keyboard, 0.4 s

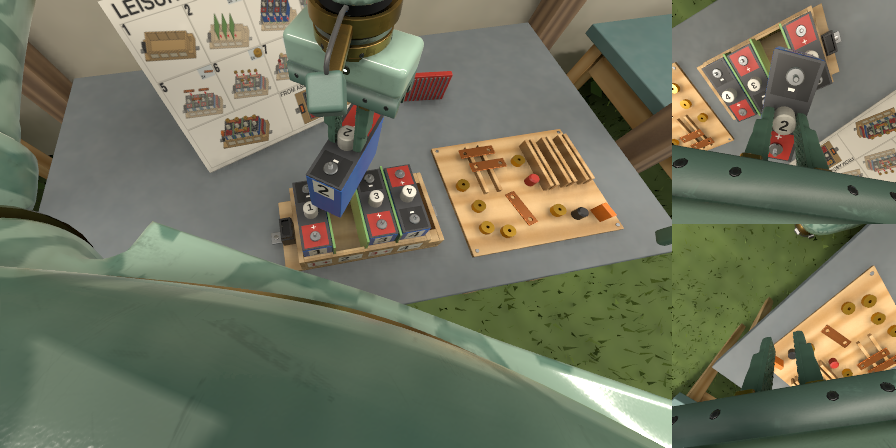R 450 324 113, 0 100 0, -95 0 31, 22. L 14 261 227, 0 100 0, -89 0 45, 23. Base. Head 19 68. Camera 497, 0 92 38, 100 0 0

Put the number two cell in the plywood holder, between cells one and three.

L> x23 B 18 -71 13.0
